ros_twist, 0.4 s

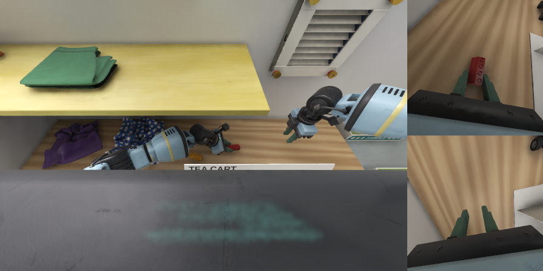R 436 -372 122, 0 0 -100, -100 0 0, 31. L 441 -130 16, 9 -70 -71, -99 -13 0, 31. Base. Head 0 57. Camera 114 0 625, 55 0 -84, 0 -100 0

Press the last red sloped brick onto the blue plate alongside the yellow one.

right_twist: {linear: {x: 0.000, y: 0.000, z: 0.000}, angular: {x: 0.00, y: 0.00, z: 0.00}}
right_gripper: {position: 0.059}
left_twist: {linear: {x: 0.001, y: 0.000, z: -0.001}, angular: {x: -0.01, y: 0.00, z: 0.00}}
left_gripper: {position: 0.044}
cmd_vel: {linear: {x: 0.000, y: 0.000}, angular: {z: 0.000}}
head: {pan: 0.00, tilt: 0.00}
